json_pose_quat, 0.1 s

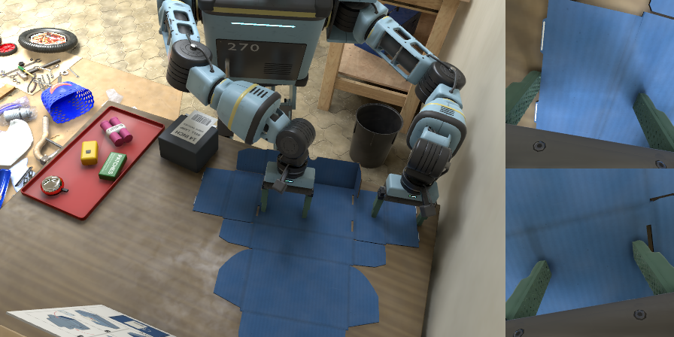R 599 71 16, 18 -2 -98, -14 -99 0, 89. L 602 351 14, 0 -3 -100, -13 -99 4, 101. Base. Camera 1291 -36 906, -68 2 -73, -2 100 5
{"right": {"position": [0.599, 0.071, 0.016], "rotation": [0.006, 0.994, -0.068, 0.091], "gripper": 0.089}, "left": {"position": [0.602, 0.351, 0.014], "rotation": [0.018, 0.998, -0.067, -0.001], "gripper": 0.101}, "base": [0.000, 0.000, 0.000]}

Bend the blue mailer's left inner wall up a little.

{"right": {"position": [0.599, 0.071, -0.002], "rotation": [0.007, 0.994, -0.068, 0.087], "gripper": 0.090}, "left": {"position": [0.603, 0.346, 0.014], "rotation": [0.021, 0.998, -0.067, -0.002], "gripper": 0.100}}
